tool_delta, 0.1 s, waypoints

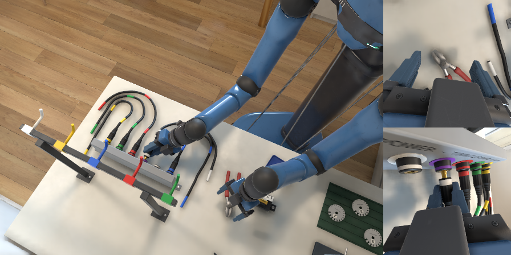R -172 1035 349, -79 60 -15, -61 -73 29, 21. L 120 1015 146, -37 91 -17, -49 -4 87, 94. Camera 1890, -1 92 40, 100 1 0

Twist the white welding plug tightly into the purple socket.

R504500501500500500479 L500500500
